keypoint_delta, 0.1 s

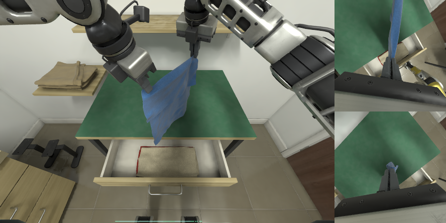R 101 214 460, 15 95 28, 88 0 -48, 2. L -56 215 267, 26 94 24, 71 -1 -71, 2. Base. Head 0 50. Camera 1348, 0 77 64, 100 0 0

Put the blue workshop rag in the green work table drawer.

R502488477509504485499503486 L481489497500502486504502489 B500500500
